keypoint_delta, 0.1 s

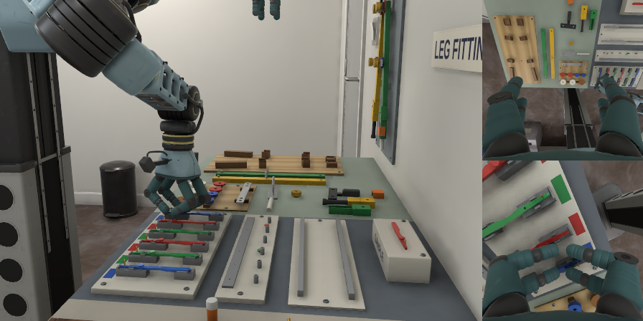R -128 306 842, -5 100 -7, -82 0 57, 8, tips 19 -12 109, 19 12 109, -19 12 109, -19 -12 109. L 59 -93 1084, 0 100 0, -13 0 -99, 112, tips 19 66 131, 19 -66 131, -19 -66 131, -19 66 131. Base. Camera 316, 0 23 97, 100 1 0

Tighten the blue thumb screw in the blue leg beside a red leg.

R500500500493500505506500496t500505500i500495500m500495500r500505500 L500500500500500500500500500 B500500500
